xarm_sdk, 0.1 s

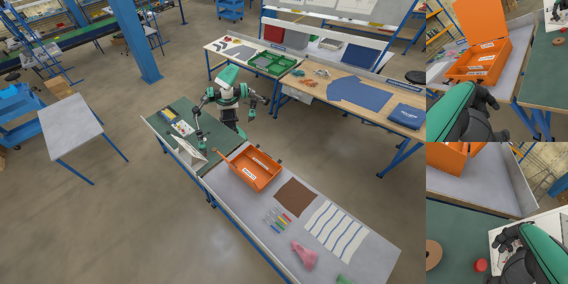R 732 -329 84, 0 0 -100, 99 14 0, 44, tips 15 17 124, 24 76 125, 6 76 125, -10 40 66, -21 40 59. L 450 203 183, 6 -19 -98, -98 19 -9, 23, tips 15 -21 124, 15 -73 125, 6 -43 74, -10 -40 66, -21 -39 60. Base. Camera 1903 -119 1656, -63 -6 -78, 5 99 -12
right.set_servo_cartesian([732.1, -328.9, 84.3, -179.8, -0.2, 98.1])
right.set_gripper_position(393)
right.move_thumb(14.8, 17.0, 124.4)
right.move_index(23.7, 76.4, 125.4)
right.move_middle(6.1, 76.4, 125.4)
right.move_ring(-10.2, 40.0, 65.8)
right.move_little(-21.1, 39.5, 59.2)
left.set_servo_cartesian([450.2, 203.2, 182.6, -174.6, -10.0, -101.7])
left.set_gripper_position(200)
left.move_thumb(14.8, -20.5, 124.3)
left.move_index(15.3, -72.9, 125.4)
left.move_middle(6.3, -43.4, 74.1)
left.move_ring(-9.5, -40.0, 66.2)
left.move_little(-21.3, -39.3, 59.9)
base.move(0.0, 0.0, 0.0)

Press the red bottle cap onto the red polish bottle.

right.set_servo_cartesian([733.6, -330.4, 68.8, -179.9, -0.1, 98.0])
right.set_gripper_position(390)
right.move_thumb(14.7, 17.3, 124.4)
right.move_index(23.7, 76.2, 125.4)
right.move_middle(6.1, 76.3, 125.4)
right.move_ring(-10.2, 39.9, 65.8)
right.move_little(-20.8, 39.5, 59.1)
left.set_servo_cartesian([450.0, 203.2, 182.6, -174.6, -10.0, -101.7])
left.set_gripper_position(198)
left.move_thumb(15.0, -20.4, 124.3)
left.move_index(15.2, -73.0, 125.4)
left.move_middle(6.3, -43.4, 74.2)
left.move_ring(-9.6, -40.2, 65.5)
left.move_little(-21.1, -39.2, 59.3)
base.move(0.0, 0.1, 0.0)
